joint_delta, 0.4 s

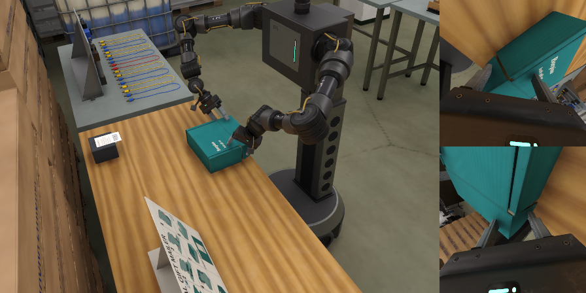R joints 86 36 -123 108 -30 18 -49, 393 -122 70, -31 58 -75, 36 -66 -66, 63. L joints 78 40 -111 122 -33 -24 22, 433 108 75, 19 -52 -84, 68 -54 49, 85. Torso joints 780. Base. Camera 1050 1254 1117, -33 -71 -62, -88 47 -7

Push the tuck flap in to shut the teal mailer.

R514481486491493510491499 L501494486493514497490499 B500500500
